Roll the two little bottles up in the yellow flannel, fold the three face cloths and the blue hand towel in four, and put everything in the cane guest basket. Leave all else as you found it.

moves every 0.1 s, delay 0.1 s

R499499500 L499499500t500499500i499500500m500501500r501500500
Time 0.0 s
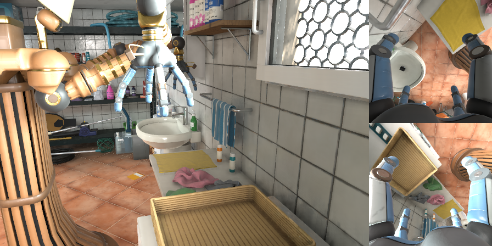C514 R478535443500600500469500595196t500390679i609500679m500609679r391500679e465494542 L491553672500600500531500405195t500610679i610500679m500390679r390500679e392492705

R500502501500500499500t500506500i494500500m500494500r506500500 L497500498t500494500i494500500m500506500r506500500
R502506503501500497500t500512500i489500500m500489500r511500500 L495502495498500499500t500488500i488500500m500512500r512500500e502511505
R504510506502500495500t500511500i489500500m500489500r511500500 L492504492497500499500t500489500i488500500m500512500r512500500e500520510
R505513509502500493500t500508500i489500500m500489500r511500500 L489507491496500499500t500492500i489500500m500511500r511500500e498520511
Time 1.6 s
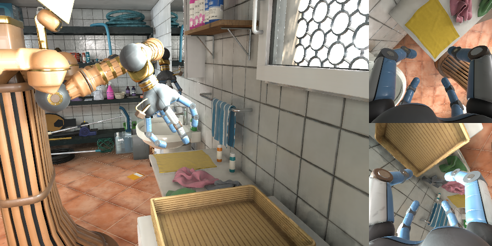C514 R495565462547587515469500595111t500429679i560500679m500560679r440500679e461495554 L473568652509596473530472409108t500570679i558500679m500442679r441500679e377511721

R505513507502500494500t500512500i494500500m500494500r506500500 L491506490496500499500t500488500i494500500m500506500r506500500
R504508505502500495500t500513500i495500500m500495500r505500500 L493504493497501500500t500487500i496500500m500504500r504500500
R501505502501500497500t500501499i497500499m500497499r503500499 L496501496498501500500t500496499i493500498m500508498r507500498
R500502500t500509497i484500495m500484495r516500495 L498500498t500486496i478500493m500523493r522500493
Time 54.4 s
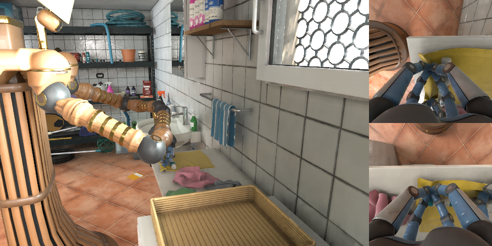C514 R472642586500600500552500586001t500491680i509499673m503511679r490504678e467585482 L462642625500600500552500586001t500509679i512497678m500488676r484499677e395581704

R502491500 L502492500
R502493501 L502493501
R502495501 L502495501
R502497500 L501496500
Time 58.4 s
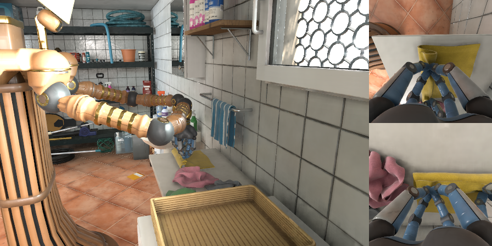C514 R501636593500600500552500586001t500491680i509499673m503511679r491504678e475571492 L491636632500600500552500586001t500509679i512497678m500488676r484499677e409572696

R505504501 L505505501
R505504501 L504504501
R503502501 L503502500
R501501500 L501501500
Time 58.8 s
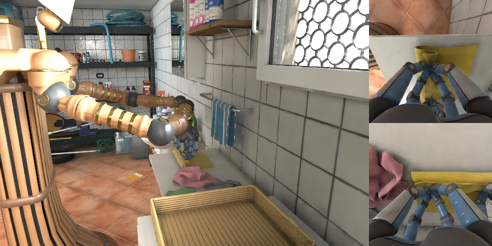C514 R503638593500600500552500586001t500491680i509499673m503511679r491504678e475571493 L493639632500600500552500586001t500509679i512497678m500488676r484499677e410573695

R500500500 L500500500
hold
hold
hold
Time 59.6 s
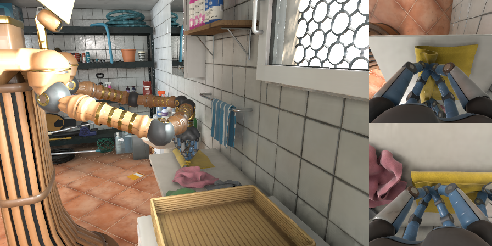C514 R504638594497600499552502586001t500491680i509499673m503511679r491503678e475571494 L494638632497600499552502586001t500509679i512497678m500488676r484499677e411572693

R502493501499500506500 L502494501499500505500
R503493500498500506500e503492512 L502494501498500506500
R502493500498500506500 L502493501498500506500
R502492501498500506500 L502492500499500506500
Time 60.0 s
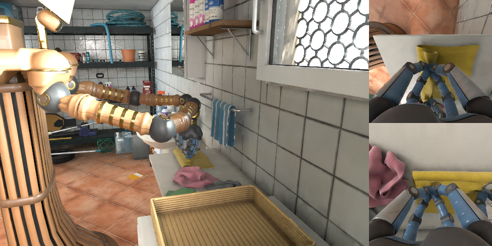C514 R505635594488599497551509585001t500491680i509499673m503511679r491503678e476568498 L495635633488599497551509585001t500509679i512497678m500488676r484499677e415570690

R502493501498500506500 L502492500499500507500
R502493500499500506500 L502492501499500506500
R502494500499500505500 L502494500499500505500
R501494500499500504500 L501495500499500505500
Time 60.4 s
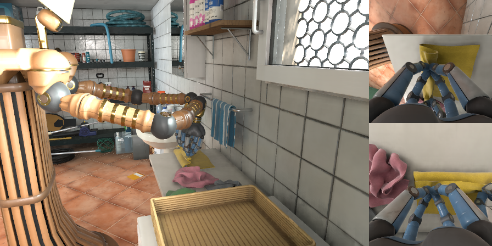C514 R506632594479598495550515585001t500491680i509499673m503511679r491503678e477567502 L496632633479598495550515585001t500509678i511497678m499488676r484498677e419567686

R500495501499500503500 L501496500499500503500
R500497500499500502500 L500497500499500502500
R500498500 L499498500
hold
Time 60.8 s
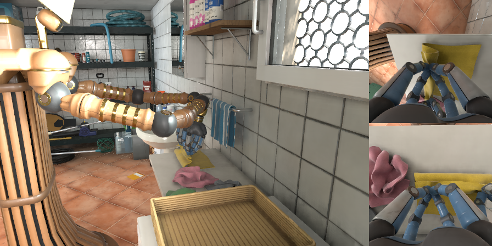C514 R506631594476597494550518585001t500491680i509499673m504511679r491503678e477566505 L497631633475597493549519585001t500509678i511497678m499488676r484498677e421567684

hold
hold
hold
Rt500520486i486501490m496474481r524497483 Lt500483488i475503482m501519486r523502485
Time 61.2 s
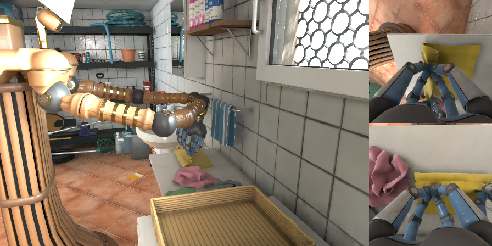C514 R506631594476597494550518585001t500491680i509499673m504511679r491503678e477566505 L497631633475597494549519585001t500509678i511497678m499488676r484498677e421566684

Rt500500496i503501498m496493492r504497493 Lt500501496i494503492m501502495r505502494
Rt500476500i526501504m496523500r476496501 Lt500524501i522503500m501477502r481501501
Rt500468501i535501506m496531501r468497502 Lt500533501i536503501m501465504r469501502
Rt500468501i533501506m499536503r463499504 Lt500528501i536501504m501466505r468500504
Rt500482499m500522501r478500501 Lt500518500i521500502m500481502r482500502
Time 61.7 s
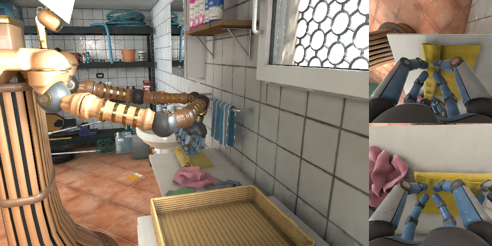C514 R506631594476597494550518585048t500465680i535500677m500532678r468500678e477566505 L497631633475597494549519585052t500536679i535500678m500464678r464500678e421566684

Rm500510500r490500500 Li507500501m500493501r494500501
Ri502500500r497500500
Lt500501500
hold
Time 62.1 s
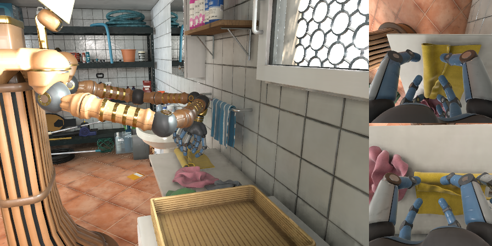C514 R506631594476597494550518585075t500453679i547500679m500547679r453500678e477566505 L497631633475597494549519585075t500547679i547500679m500452679r452500679e421566684

hold
hold
hold
hold
R497498499501500499500 L498498499501500499500
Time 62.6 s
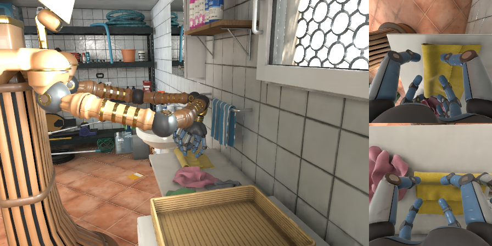C514 R506631594476597494550518585075t500453679i547500679m500547679r453500678e477566505 L497631633475597494549519585075t500547679i547500679m500452679r453500679e421566684

R496497499501500498500 L496497499501500497500
R495495499501500496500 L495495499501500496500e496497507
R494494499501500495500 L494494499501500495500
R494494498501500494500 L494493498501500494500
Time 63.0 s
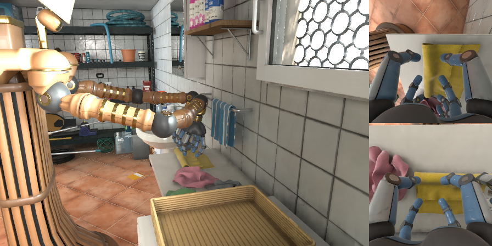C514 R505630594480598495550515585075t500453679i547500679m500547679r453500678e477566501 L496630633479598495550515585075t500547679i547500679m500452679r453500679e418566688

R494494498502500494500 L494493498501500494500
R493494499502500494500e500497492 L494494499501500494500
R494495499501500495500 L494495499501500495500
R496496499501500497500 L496496499501500497500
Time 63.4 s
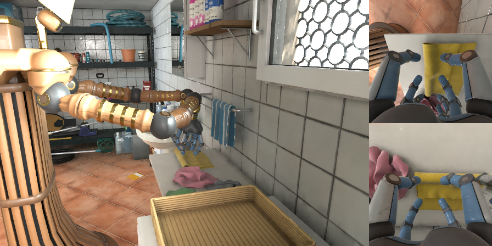C514 R503628593489599497551508585075t500453679i547500679m500547679r453500678e477565496 L494628632489599497551508585075t500547679i547500679m500452679r453500679e414566692

R497497499501500498500 L497497499501500498500
hold
hold
hold
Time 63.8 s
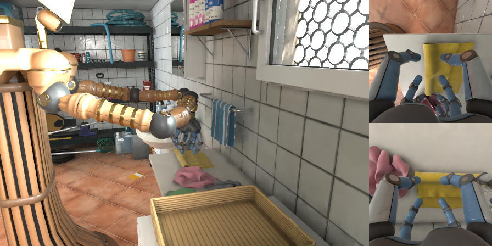C514 R502627593492600498552506585075t500453679i547500679m500547679r453500678e477565495 L493627632491600498551506586075t500547679i547500679m500452679r453500679e414566693

R501501501500500499500t500501500 L501501500500500499500t500499500i498500500m500502500r502500500
R503503502t500505499i492500498m500493498r507500498 L503503500500500498500t500494498i491500497m500509497r509500497
R504505503500500498500t500502500i498500500m500498500r501500500 L505505500500500498500t500498500i497500500m500503500r503500500
R506506503501500497500t500503499i496500499m500496499r504500499 L507506500501500497500t500496499i494500498m500506498r506500498
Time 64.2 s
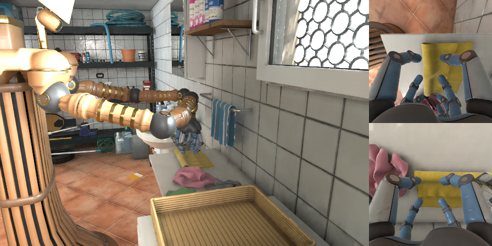C514 R504628594494600498552505585069t500456678i543500678m500544678r457500678e477565496 L495628632493600498552505586066t500544678i542500678m500458678r458500678e414566693

R506508503501500496500t500510497i486500496m500486496r514500496 L507508500501500496500t500490497i486500495m500514495r514500495
R506509502501500495500t500501500i499500500m500499500r501500500 L506509500501500496500t500499500i498500500m500502500r502500500
R504510502501500496500t500506498i491500497m500491497r509500497 L504510500501500496500t500503502i506500503m500494503r494500503
R503511501501500498500t500495502i508500503m500507503r492500503 L503511500
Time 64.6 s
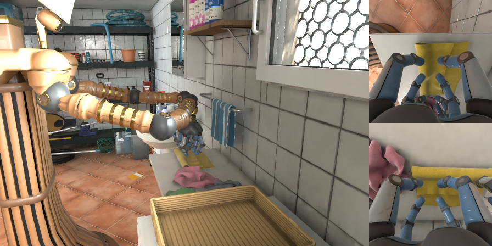C514 R507633595499600499552501585058t500460677i537500676m500538676r462500676e476567496 L498633632499600500552501586060t500541678i538500677m500461677r462500677e414568692

R502510501t500496502 L502511500500500498500m500495501
R501509500500500499500 L501509500t500501500i502500500r498500500
R499507500r497500501 L500506500
R499504500e500500502 L499504500
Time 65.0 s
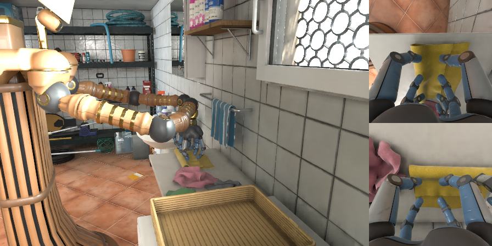C514 R508637596500600500552500586067t500457679i543500679m500543679r457500679e476569496 L499637632500600500552500586067t500543679i543500679m500456679r456500679e413570692

Rm500501500
hold
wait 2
R499500500 L499500499
R499501500 L499501499
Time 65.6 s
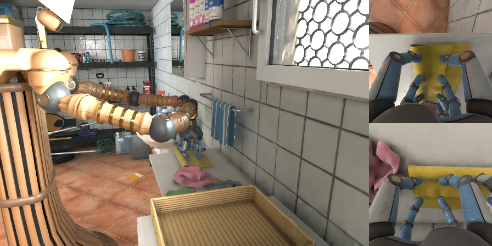C514 R508638596500600500552500586068t500456679i543500679m500544679r456500679e476569496 L499638632500600500552500586067t500544679i544500679m500456679r456500679e413571692

L499502500
R499500499
R499500499 L499500500
hold
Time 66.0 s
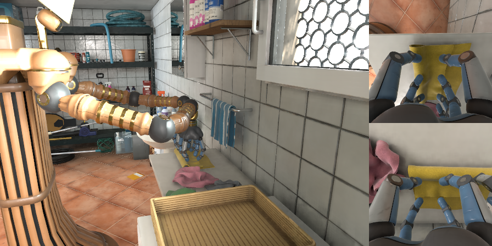C514 R508638596500600500552500586068t500456679i543500679m500544679r456500679e476569496 L499639632500600500552500586068t500544679i544500679m500456679r456500679e413572692

R499501500
hold
hold
hold
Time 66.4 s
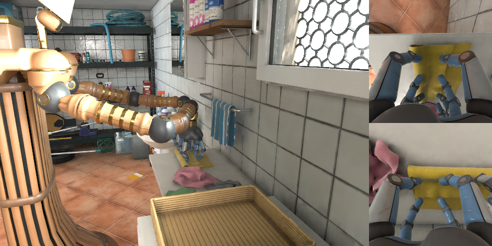C514 R508639596500600500552500586068t500456679i543500679m500544679r456500679e476570496 L499639632500600500552500586068t500544679i544500679m500456679r456500679e413572692

L499500500
hold
R499500500
L499500499
hold
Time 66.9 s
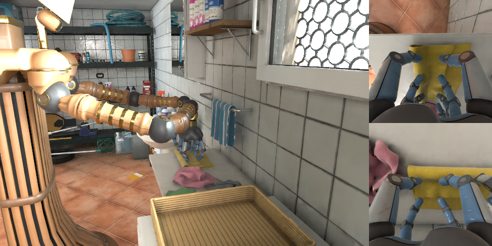C514 R508639596500600500552500586068t500456679i543500679m500544679r456500679e476570496 L499639632500600500552500586067t500544679i544500679m500456678r456500679e413572692

hold
R499500499
L499500500
Lm500500501
hold
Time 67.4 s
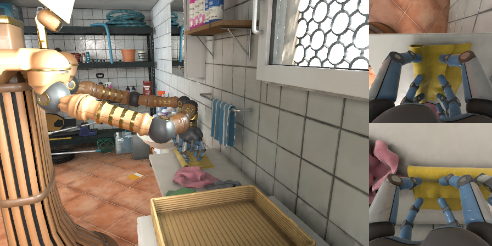C514 R508639596500600500552500586068t500456679i543500679m500544679r456500679e475570496 L499639632500600500552500586067t500544679i544500679m500457678r456500679e413572692

R499500500
Lm500499500
hold
hold
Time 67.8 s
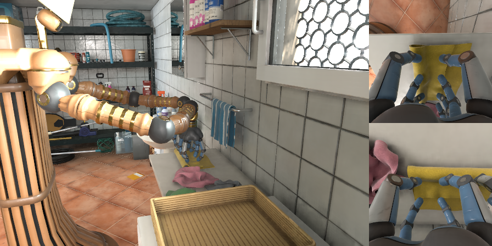C514 R508639596500600500552500586068t500456679i543500679m500544679r456500679e475570496 L499639632500600500552500586067t500544679i544500679m500457679r456500679e413572692

R495499499 L496499499
R492499498 L493499499
R492499497 L491499498
R492499498 L492499498
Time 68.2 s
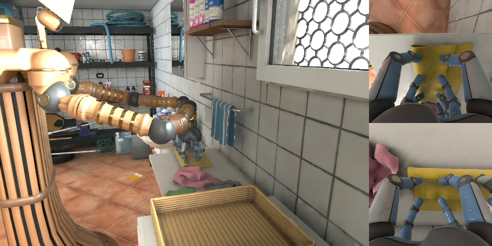C514 R506639595501600500552500586068t500456679i543500679m500544679r456500679e475571495 L497639632500600500552500586068t500544679i544500679m500456679r456500679e412573693

R492499498 L492500498
R492500498 L492500498
R492500498 L492500498
R492500498 L492499498
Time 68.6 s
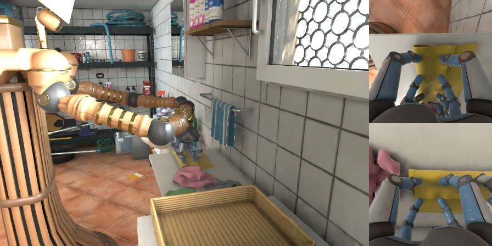C514 R503639594501600500552500585068t500456679i543500679m500544679r456500679e475571494 L494639631500600500552500586068t500544679i544500679m500456679r456500679e410573694

R492500498 L492500498
R492500498 L493500499
R492501498 L492500498
R493501498i501500500 L492500497
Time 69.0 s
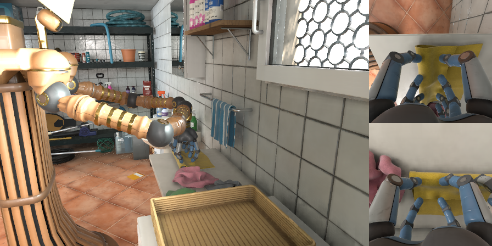C514 R500640594501600500552500586068t500456679i543500679m500544679r456500679e474572493 L491640631500600500552500586068t500544679i544500679m500456679r456500679e409574695

R493501498 L493501498
R493501498 L493502498
R493502498 L492502498
R493502498 L492501498
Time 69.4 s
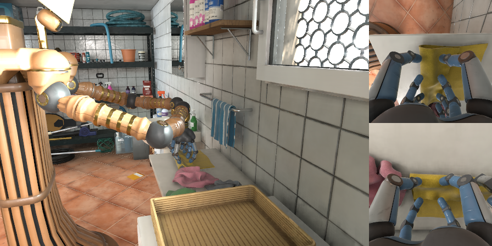C514 R497641593500600500552500586068t500456679i544500679m500544679r456500679e473574491 L488641630500600500552500586068t500544679i544500679m500456679r456500679e407576696

R493502498e500500499 L493501499
R493502498 L493502498
R493502499 L494502498
R494502499 L494502499
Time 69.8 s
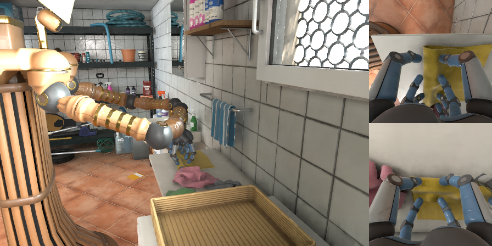C514 R494642592501600500552500586068t500456679i544500679m500544679r456500679e473574490 L485642629500600500552500586068t500544679i544500679m500456679r456500679e406577697

R496500499 L496501499
hold
hold
hold
R498500499501500499500t500497500i503500500m500503500r497500500 L498500500t500503500i503500500m500497500r497499500
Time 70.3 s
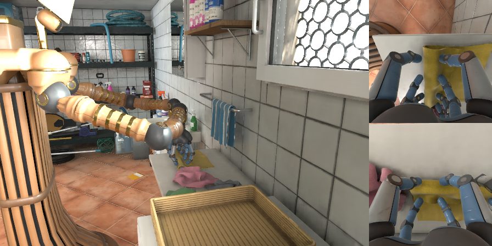C514 R493642592500600500552500586068t500456679i544500679m500544679r456500679e473575490 L484642629500600500552500586068t500544679i544500679m500456679r456500679e405578697

R497500499501500498500 L497500499501500498500
R496500499501500496500i502500500 L497501499501500496500r497499500
R495500499501500495500 L497501499501500496500r498499500e496500504
R495501499501500495500 L497502500501500495500
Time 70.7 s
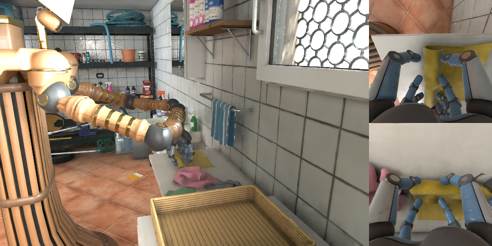C514 R492642592505600501552496586073t500454679i547500679m500546679r454500679e472576488 L484642629504600501551497586073t500546679i546500679m500453679r453500679e404578698

R496502498501500495500 L497502499502500494500
R497502499501500494500 L497503499502501494500
R497502499502500494500 L498503500502501494500
R497503499502500494500 L498503500501500494500
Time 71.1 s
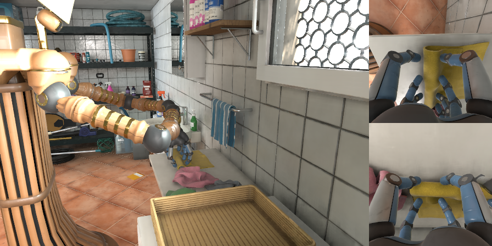C514 R492643592512599503551491585074t500453679i547500679m500546679r453500679e472576486 L483643629512599503552491585074t500546679i546500679m500453679r452500679e401579700

R498503499501500494500 L498503499501500495500r501499501
R498502500501500495500 L498503499501500495500
R498502500501500496500 L499502499501500496500r502499500
R499502499501500497500 L499502500501500497500
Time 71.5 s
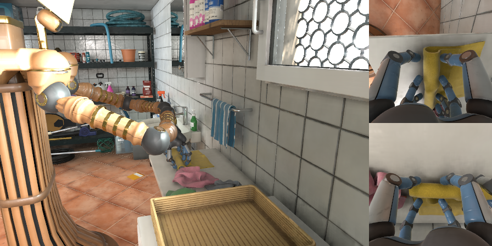C514 R491645592521598505550485585074t500453679i547500679m500546679r453500679e471578484 L483645629521598505550485585074t500546679i546500679m500453679r452500680e398581702

R499501499501500497500 L499501500501500498500
R499500500
Re502496503 L499499499500500499500r500501500
hold
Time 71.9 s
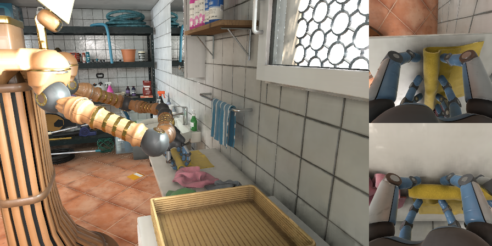C514 R491645591524597506550482585074t500453679i547500679m500546679r453500679e470578483 L483646629523597506550483585074t500546679i546500679m500453679r453499679e397582702

hold
Rt500502500i498500500m500498500r502500500 Lt500499500i498500500m500502500r502500500
Rt500508500i493500500m500493500r507500500 Lt500493500i493500500m500507500r508500500
Rt500512500i488500500m500488500r512500500 Lt500488500i488500500m500512500r512500500
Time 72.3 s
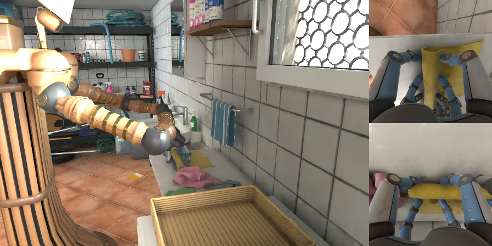C514 R491645592524597506550482585072t500455679i546500679m500546679r454500679e471577483 L483646629524597506550483585072t500546679i546500679m500454679r454500679e397582702

Rt500512500i488500500m500488500r512500500 Lt500488500i488500500m500512500r513500500
Rt500512500i487500500m500487500r512500500 Lt500488500i488500500m500512500r513500500
Rr509500500 Lt500489500i488500500m500513500r512500500
Rt500506498i492500497m500491497r508499497 Lt500495498i492501497m499509497r509500497
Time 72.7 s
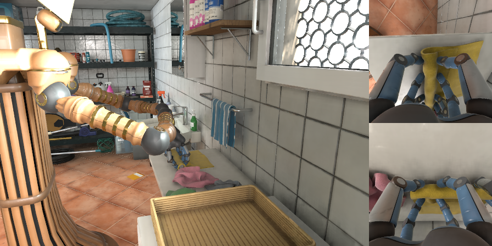C514 R491645592524597506550482585049t500468680i534500680m499536681r465501680e471577483 L483646629524597506550483585049t500533680i535499680m501464681r465501681e397582702

Rt500511495i484500493m501483493r516498493 Lt500489495i484502493m499517493r517499493
Rt500514493i480501491m501478490r520498491 Lt500484493i478503490m498523489r523499489
hold
Li480505492m497521491r520498491
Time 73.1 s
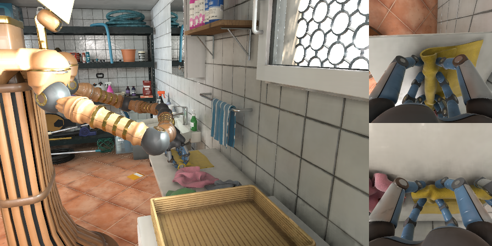C514 R491645592524597506550482585043t500471679i530498679m497533680r469505679e471577483 L483646628524597505550483585043t500529679i531494679m503467680r469502680e397582702

Rt500512495 Lt500488495
Ri485502493
hold
hold
